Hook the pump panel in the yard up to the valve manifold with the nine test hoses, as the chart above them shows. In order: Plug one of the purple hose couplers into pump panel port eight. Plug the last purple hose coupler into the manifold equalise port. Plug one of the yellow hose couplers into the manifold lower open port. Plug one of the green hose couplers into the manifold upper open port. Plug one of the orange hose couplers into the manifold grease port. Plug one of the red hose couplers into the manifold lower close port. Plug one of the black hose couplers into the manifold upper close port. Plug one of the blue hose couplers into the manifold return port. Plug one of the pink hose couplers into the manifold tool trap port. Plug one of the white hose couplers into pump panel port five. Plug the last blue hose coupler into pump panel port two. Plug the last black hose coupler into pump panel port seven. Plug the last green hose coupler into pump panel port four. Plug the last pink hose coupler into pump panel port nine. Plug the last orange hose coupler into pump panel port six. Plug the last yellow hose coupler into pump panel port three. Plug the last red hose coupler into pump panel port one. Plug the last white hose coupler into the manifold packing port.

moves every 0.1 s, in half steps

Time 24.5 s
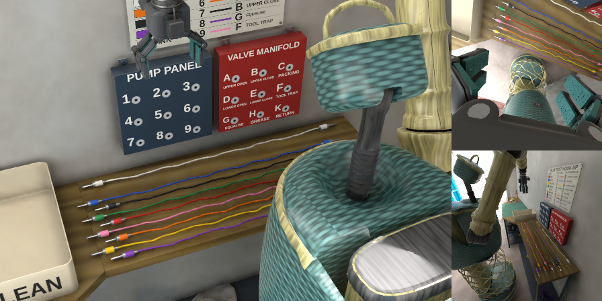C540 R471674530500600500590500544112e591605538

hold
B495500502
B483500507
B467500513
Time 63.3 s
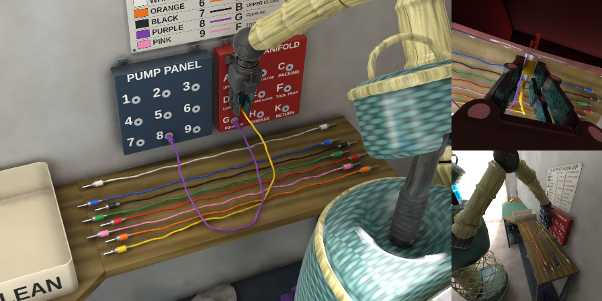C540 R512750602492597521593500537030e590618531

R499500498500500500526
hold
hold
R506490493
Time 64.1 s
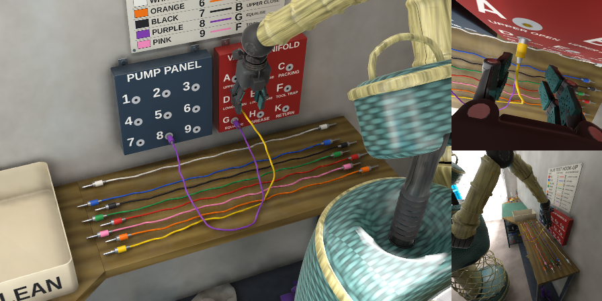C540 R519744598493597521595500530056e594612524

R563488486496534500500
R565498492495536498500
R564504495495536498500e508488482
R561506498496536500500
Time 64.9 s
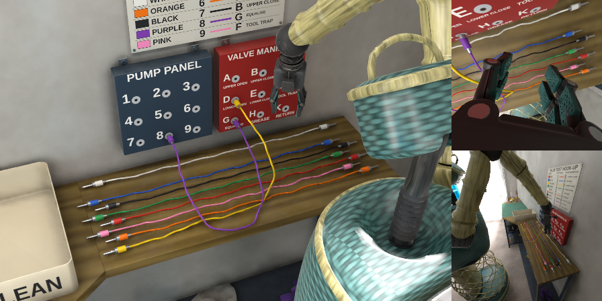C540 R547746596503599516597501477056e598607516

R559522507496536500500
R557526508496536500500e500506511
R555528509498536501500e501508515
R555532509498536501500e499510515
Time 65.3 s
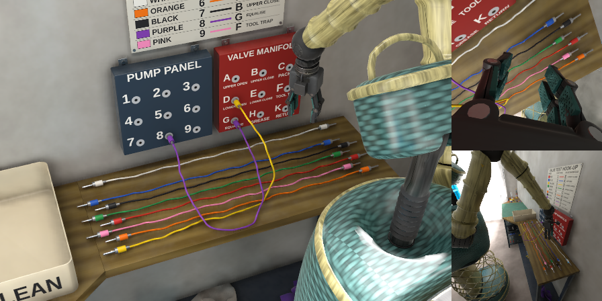C540 R559751598506599511587500451056e598608518

R553534510496536501500e497512520
R549536511496536501500e496516523
R546538512497536503500
R543542511497536503500
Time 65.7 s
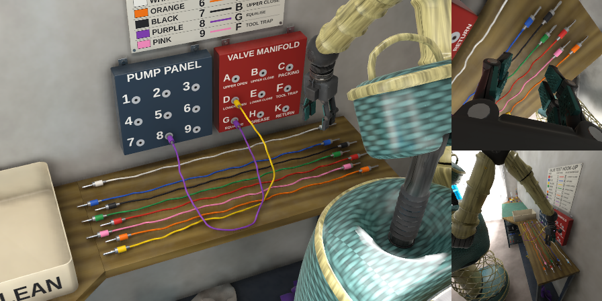C540 R570759600507600507571500429056e598611523

R543546511499536503500
R537550512499536503500
R534552510497536503500
R530558512499532503500
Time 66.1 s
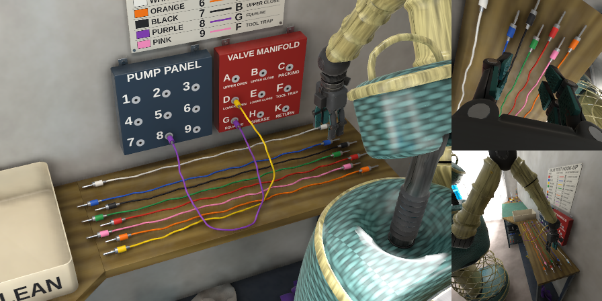C540 R579770603505600503549500413056e597617531

R527568509499524503500
R517568506500516500500
R510558505
R503538503
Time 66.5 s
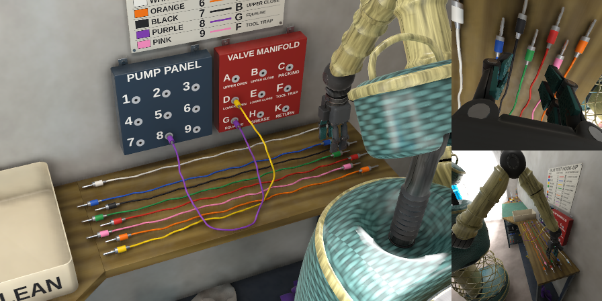C540 R583784604505600502537500407056e594625540

R502516499
hold
hold
hold
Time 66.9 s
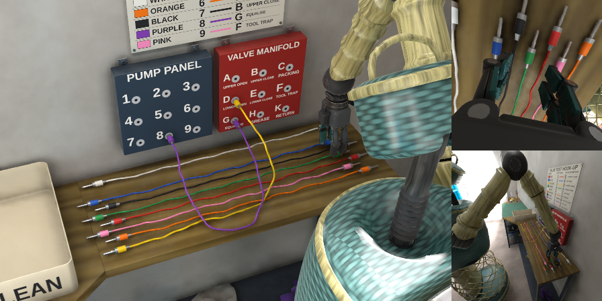C540 R584786604505600502537500407056e594626541

hold
R500512500500500500472e511508511
R502524499e510516520
R504532500e503520520
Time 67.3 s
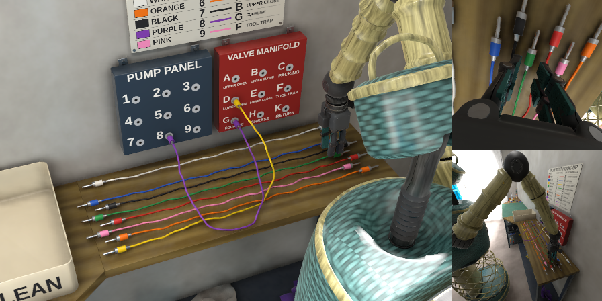C540 R584790605505600502537500407028e595628543

R504530500500498500500e498520518
R502526499e498518516
R500522500e497516514
R500518500e497512510
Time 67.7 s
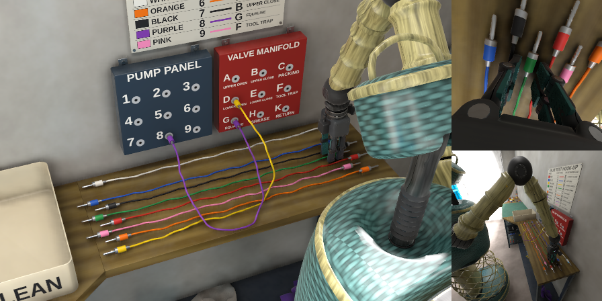C540 R584796605505600502538500408028e595632546

R500512500e498508507
R499506498e500504504
Re499504503
hold
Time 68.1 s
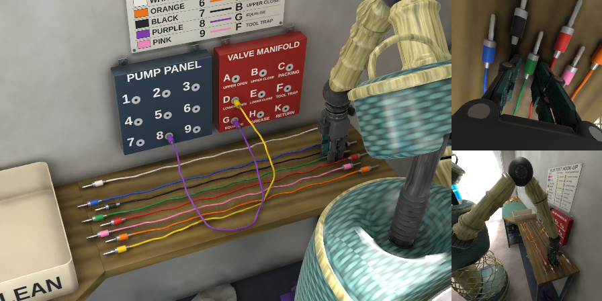C540 R584796605505600502538500408028e595633547

hold
R499504498500500500490
R499504498500500500490
R499504498500500500490
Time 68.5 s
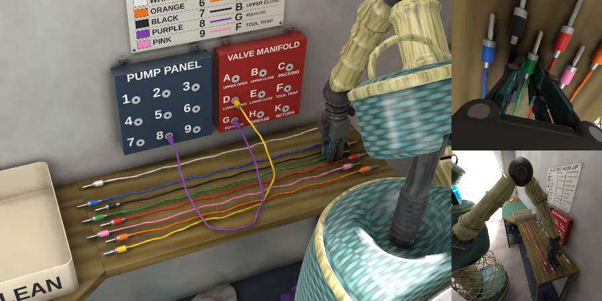C540 R584796605505600502538500408018e596633547

R500502500500500500482
hold
hold
hold
hold
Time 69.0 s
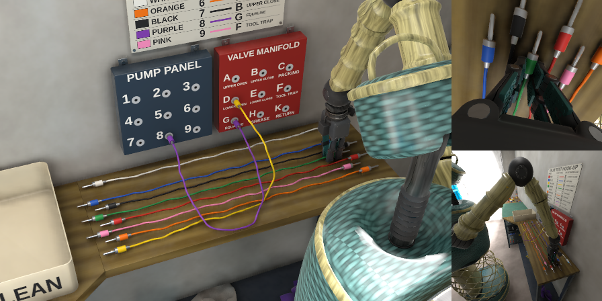C540 R584796605505600502538500408014e596633547

R497480499
R493456498500498500500
R484430498500488500500
R480420497500478500500
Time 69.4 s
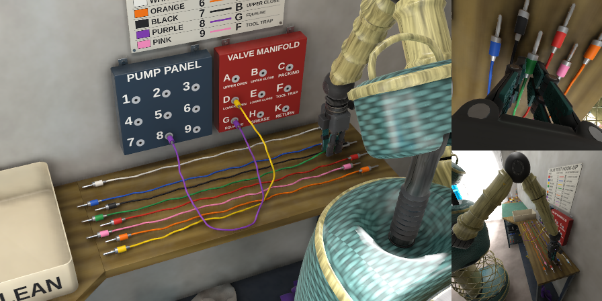C540 R583788605504600503541501409014e597627543

R476422499500470500500
R475432501500466500500
R475436501499464498500
R471436498497464499500
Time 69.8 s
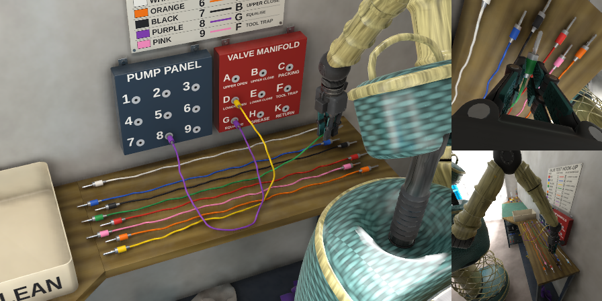C540 R578773605504600504562500422014e601619534

R467438498498464501500
R467438498500464500500
R464440497500462500500
R462442495500462500500
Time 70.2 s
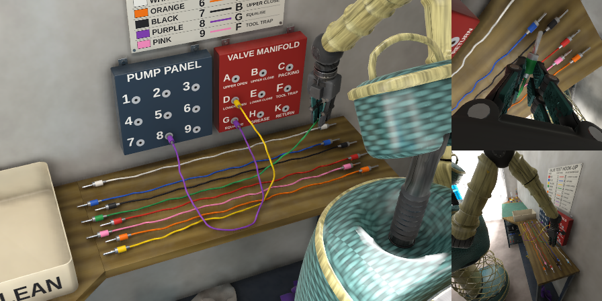C540 R570759604503600504581500442014e606613528

R460442496500464500500
R460444496500464500500e532488488
R457446495500464500500e533492492
R457448493498464501500e525492493
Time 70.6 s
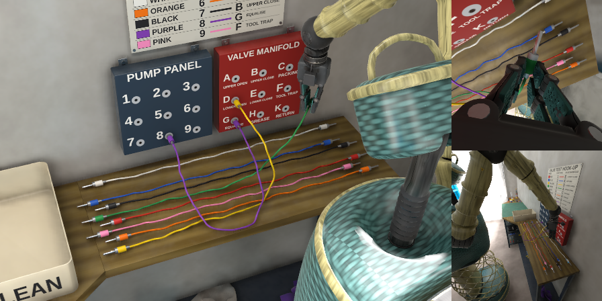C540 R562747603502600505594500466014e612610525

R452450493498464501500
R447452490501462502500
R448456488500462500500
R448458488500464500500
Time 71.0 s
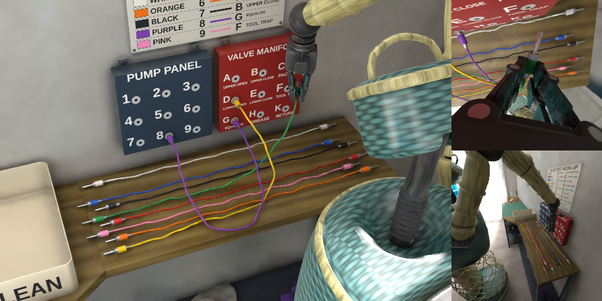C540 R551737601501600505600500494014e614609523

R444462487498464501500
R440466484498464501500
R438472483500464500500e500508511
R434476478501464502500
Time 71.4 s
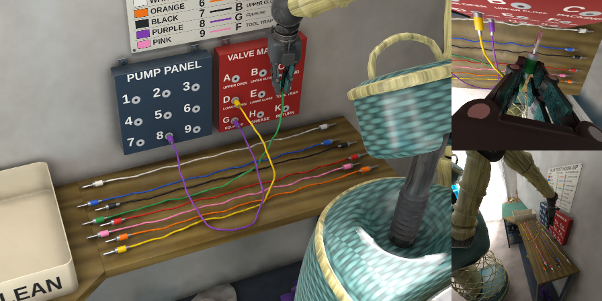C540 R538729598499600505598499521014e614610525

R425484473501470502500
R419492469500480500500
R423506472500490500500
R435516480
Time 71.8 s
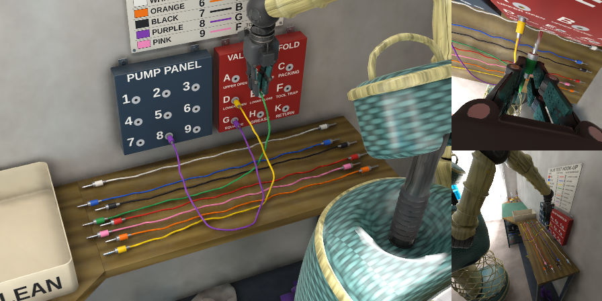C540 R522728592499600505593499537014e606611525

R457516499
R476510511
R489504511
hold
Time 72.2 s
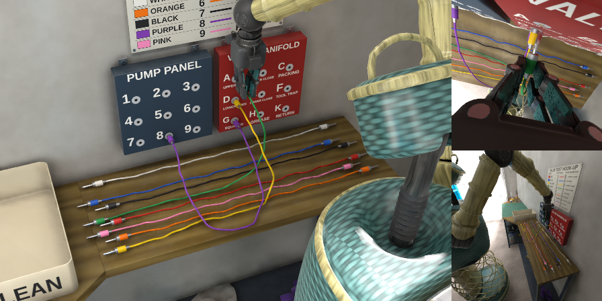C540 R515730593498600505593500537014e600613527

hold
hold
hold
hold
R499500503
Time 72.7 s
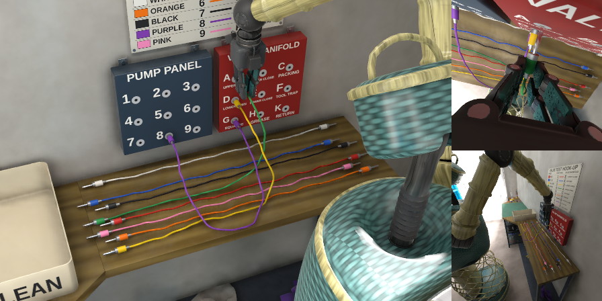C540 R515730593498600505593500537014e600613527

R497500508497498499500
R494502513
R495502515500500500500e501510513
R494498513
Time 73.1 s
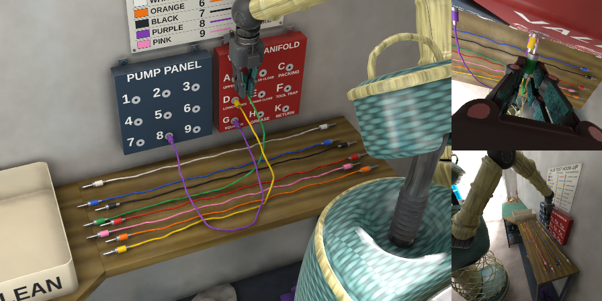C540 R514730596498600504593500537014e600615529

R495498515
R493500516508500503500
R493502516516500507500
R494500517523500508500
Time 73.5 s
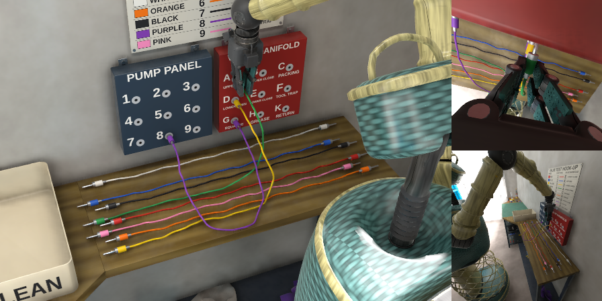C540 R514731598497600508593500537014e599615529

R490500525526500511500
R485500534523500510500
R485498534520500507500
R485498534
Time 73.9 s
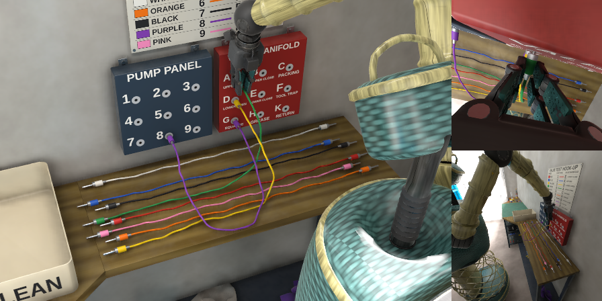C540 R512731601492598520593500538014e597613525

R487498528
hold
hold
R492498518506500504500
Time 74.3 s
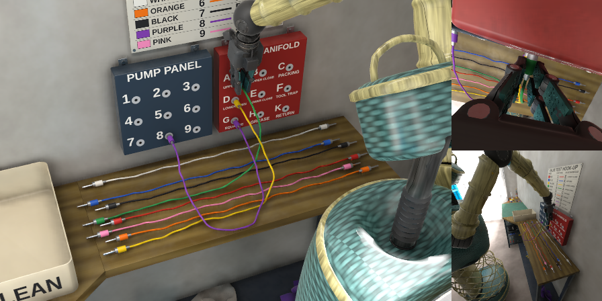C540 R512731601492598520593500537014e596613526

R497496510503500503500
R498496505503500501500
R499496503
hold
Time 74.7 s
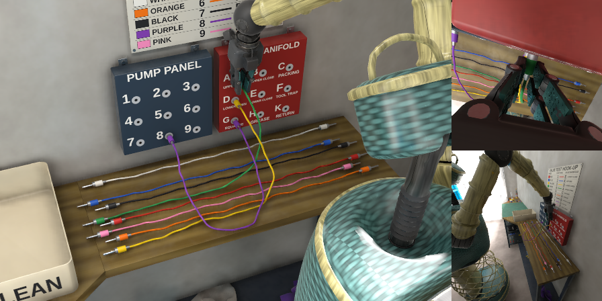C540 R512731601492598520593500538014e596612525

hold
R499498503503500501540
R499498503503500501540
R499498503503500501537
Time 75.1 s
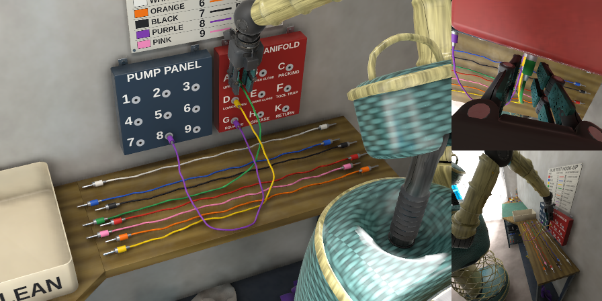C540 R512731602492598521593500538040e597612525

hold
R499498498
hold
R506490493
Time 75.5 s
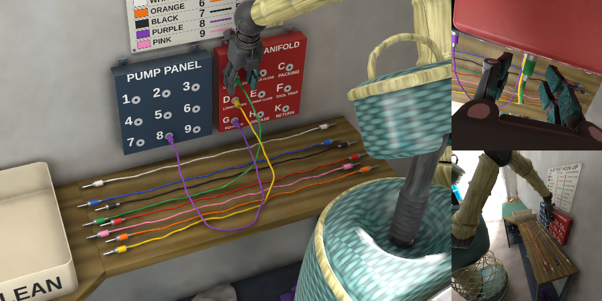C540 R512731602491597521593500538056e596612524

R520476484500502500500e527486487
R542466475498508501500e542476475
R571470473497516499500e545468461
R587480475497526499500e540466454
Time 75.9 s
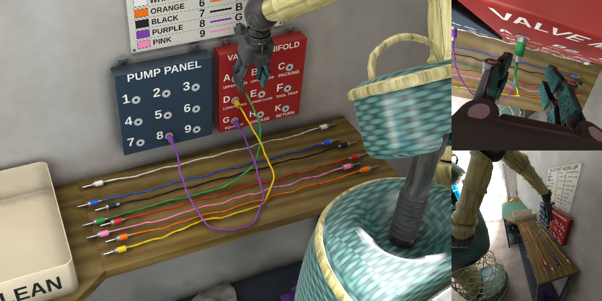C540 R521725598493597521595500532056e604607519

R586494480495534498500e531472458
R586504484495538498500e521478464
R583512487495538498500
R584516489495538498500
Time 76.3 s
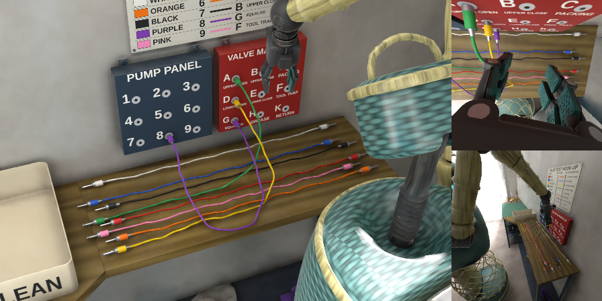C540 R540726594498598519600501506056e610602511

R584520489496538500500
R581526488496538500500
R578530491496538500500
R578534491496538500500
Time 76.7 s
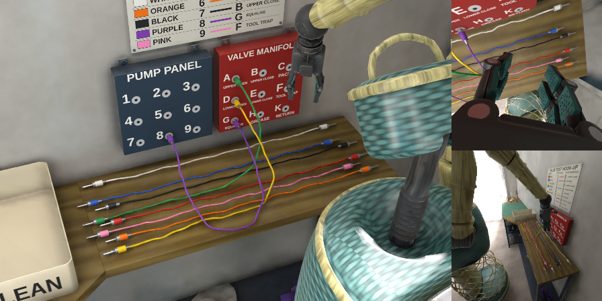C540 R557731592503599516597501478056e611599506

R576536492496538500500e504500499
R574538493496538500500
R574544491496538500500
R570548492496536501500
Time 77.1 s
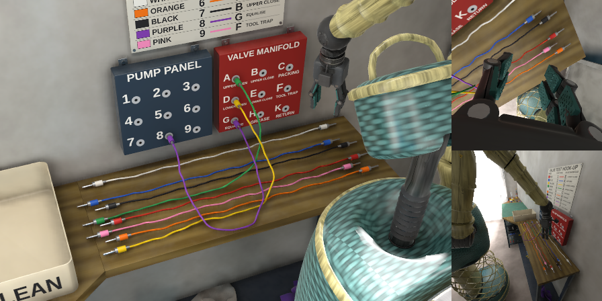C540 R574740590506599511587500451056e612600507

R566550494496536501500
R564554495496538501500
R562558493496538501500
R555562494498538501500e495520536
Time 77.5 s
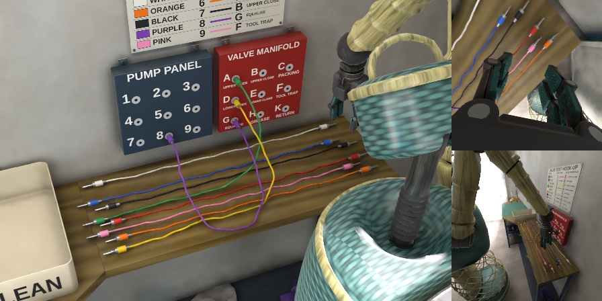C540 R588752589506600506570500429056e611602512

R552566495499538503500e495524543
R547570495497536503500e493528548
R542576497497536503500e490534553
R535582497499530503500e491540559
